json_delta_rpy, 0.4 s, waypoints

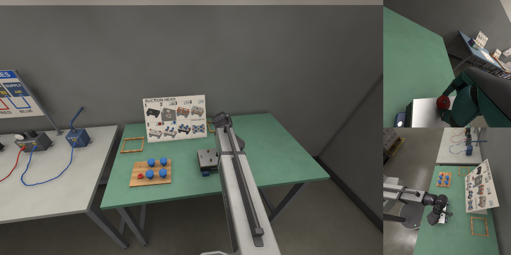R 599 -141 949, 0 0 -100, -57 -82 1, 5, tips 8 26 121, 19 61 122, 7 33 70, -8 29 64, -17 31 56. Base. Camera 39 163 1612, 77 -7 -63, -9 -100 0

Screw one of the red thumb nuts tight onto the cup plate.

{"arm": {"position": {"x": 0.9, "y": -1.0, "z": 0.9}, "rotation": {"roll": 0.0, "pitch": 0.0, "yaw": 0.5}, "grip": 0.00, "thumb": {"thumb_x": 22.1, "thumb_y": 33.0, "thumb_z": -15.0}, "index": {"index_x": 1.6, "index_y": -24.1, "index_z": -9.9}, "middle": {"middle_x": 0.0, "middle_y": 0.1, "middle_z": -0.1}, "ring": {"ring_x": 0.3, "ring_y": -0.6, "ring_z": -1.2}, "little": {"little_x": 0.6, "little_y": -0.7, "little_z": 1.8}}, "base": {"forward": 0.1, "left": -0.5, "turn_left": 0.0}}
